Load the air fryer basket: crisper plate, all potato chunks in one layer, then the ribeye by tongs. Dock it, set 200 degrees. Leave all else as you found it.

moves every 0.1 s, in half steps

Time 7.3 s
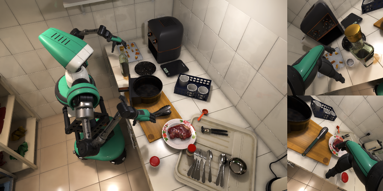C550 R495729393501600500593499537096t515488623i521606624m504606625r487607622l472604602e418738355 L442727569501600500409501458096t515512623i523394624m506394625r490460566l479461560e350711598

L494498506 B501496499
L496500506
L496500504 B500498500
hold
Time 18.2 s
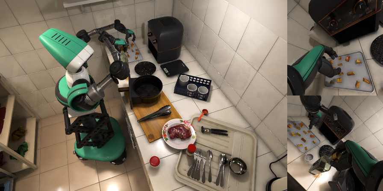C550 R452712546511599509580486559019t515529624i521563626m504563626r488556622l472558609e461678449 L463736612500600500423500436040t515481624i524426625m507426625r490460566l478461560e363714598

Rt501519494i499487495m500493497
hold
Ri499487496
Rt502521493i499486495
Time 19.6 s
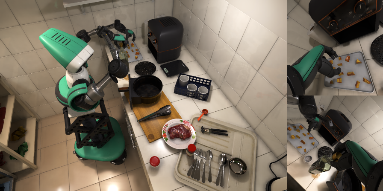C550 R452704546511599508580486559019t515529624i521563626m504563626r488556622l472558609e460676449 L463736612500600500423500436040t515481624i524426625m507426625r490460566l478461560e363714598

hold
Rt503526490i500482494
hold
Rt503525491i500483494m501491496
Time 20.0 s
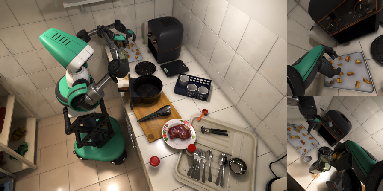C550 R452703546511599508580486559019t515529624i521563626m504563626r488556622l472558609e459675449 L463737612500600500423500436040t515481624i524426625m507426625r490460566l478461560e363714598

hold
Rt502523492i499484494
hold
R512496499t502522492
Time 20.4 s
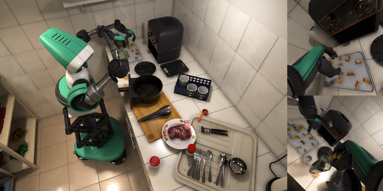C550 R452703546511599509579486559019t515529624i522562626m504563626r488556622l472558609e459675449 L463737612500600500423500436040t515481624i524426625m507426625r490460566l478461560e363714598

R532494495
R554494492t503523492i498485495
R573494490t503524492e518510474
R585496489t503525491i499484494e518512474
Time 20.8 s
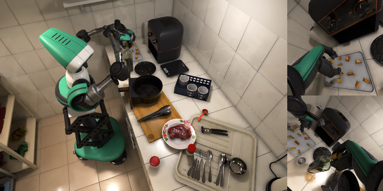C550 R464703545511599508580486559019t515529624i521562626m504563626r488556622l472558609e462677446 L463736612500600500423500436040t515481624i524426625m507426625r490460566l478461560e363714598

R589494489e518514474
R589496489e516516479
R589492489e515516483
R589494487e513516487
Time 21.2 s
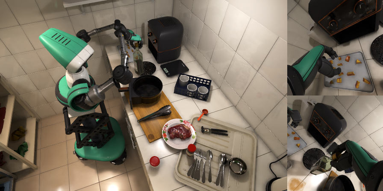C550 R484703543511599508580487559019t515529624i522562626m504563625r488556622l472558609e466681442 L463737612500600500423500436040t515481624i524426625m507426625r490460566l478461560e363714598

R589494489t504525491e511518491
R589494487e509516493
R587494485e506510494
R583494479
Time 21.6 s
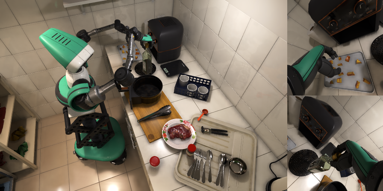C550 R503702540511599508580487559019t515529624i522562626m504563625r488556622l472558609e468684440 L463737612500600500423500436040t515481624i524426625m507426625r490460566l478461560e363714598

R578494472
R575494464
R571496460
R565496457
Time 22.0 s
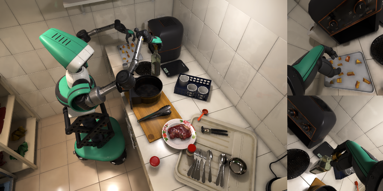C550 R519702533511599508580487559019t515529624i522562626m504563625r488556622l472558609e470687438 L463737612500600500423500436040t515481624i524426625m507426625r490460566l478461560e363714598

R558498453
R554498450
R550496446e508504471 L498498498
R550496444e506502471
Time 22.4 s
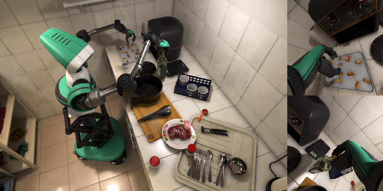C550 R531703522511599508580486559019t515529624i522562626m504563625r488556622l472558609e472689433 L463736612500600500423500436040t515481624i524426625m507426625r490460566l478461560e363714598

R550496444e504504472
R544506450
R533516463
R520526476
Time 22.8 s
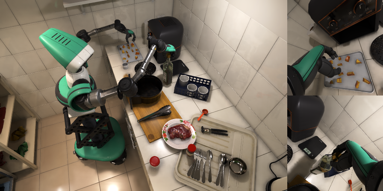C550 R540706513511599508580486559019t515529624i522562626m504563625r488556622l472558609e473692427 L463737612500600500423500436040t515481624i524426625m507426625r490460566l478461560e363714598

R507530489
R500528496
R496520500
R496510500
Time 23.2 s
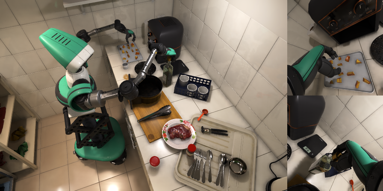C550 R541712512511599508579486559019t515529624i523562626m504563625r488556622l472558609e475695425 L463737612500600500423500436040t515481624i524426625m507426625r490460566l478461560e363714598

R498504498
Rt504526491i497483494m501490496
hold
hold
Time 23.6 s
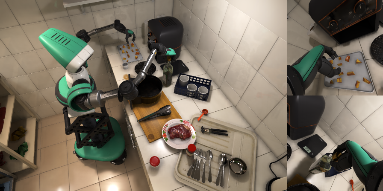C550 R541712512511599508580486559019t516529624i520562626m504563625r488556622l472558609e475695424 L463736612500600500423500436040t515481624i524426625m507426625r490460566l478461560e363714598

R500506500t502513496i500491497m500495498
Rt499500500i501499500m499500500
Rt500499500i501500500m500501500r500501500l500501500
Rt500499500i501501500m500502500r500502500l500502500
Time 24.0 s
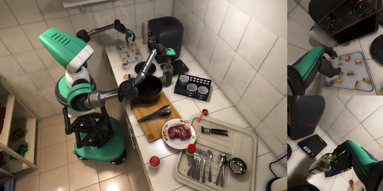C550 R541712512511599508579486559022t515527624i521564626m504564626r488557622l472558609e475695424 L463736612500600500423500436040t515481624i524426625m507426625r490460566l478461560e363714598

Rt500499500i500502500m500502500r500503500l500503500
Rt500498500i500502500m500503500r500504500l500504500
Rt500493500i500509499m500507500r500508500l499511500
Rt500489500i499515498m500512500r500519500l500515501
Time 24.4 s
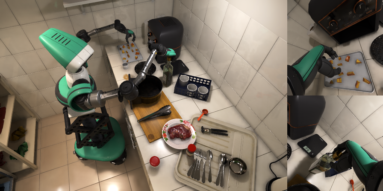C550 R541713512511599508580486559033t515522624i522571626m504570626r488564622l471567609e475696424 L463736612500600500423500436040t515481624i524426625m507426625r490460566l478461560e363714598

Rt500488500i499517498m500513500r500516500l501519500
Ri499509500r500511500l500514500
Ri500502501r500507500l501508499
Ri500498501
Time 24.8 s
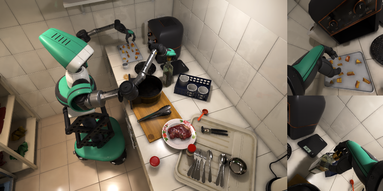C550 R541713512511599508580486559054t515513624i521583626m504581626r487580622l472584609e475696424 L463736612500600500423500436040t515481624i524426625m507426625r490460566l478461560e363714598

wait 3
R500498500
hold
hold
R498496500
hold
